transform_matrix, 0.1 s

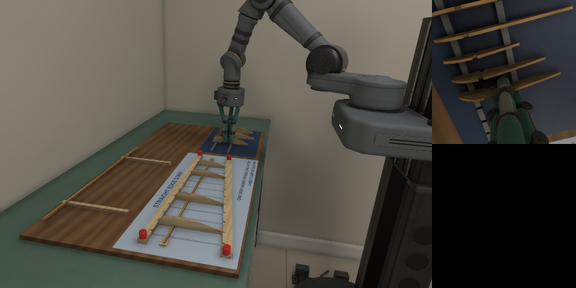R 500 -203 833, 0 0 -100, -87 -50 0, 8. Base. Camera 331 941 1224, 18 -92 -34, -98 -20 4
matrix: 0.496 -0.868 0.002 0.500 -0.868 -0.496 0.001 -0.203 0.001 -0.002 -1.000 0.833; gripper: 0.008
base: 0.000 0.000 0.000

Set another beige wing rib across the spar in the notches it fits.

matrix: 0.496 -0.868 0.002 0.500 -0.868 -0.496 0.001 -0.203 0.000 -0.002 -1.000 0.839; gripper: 0.006
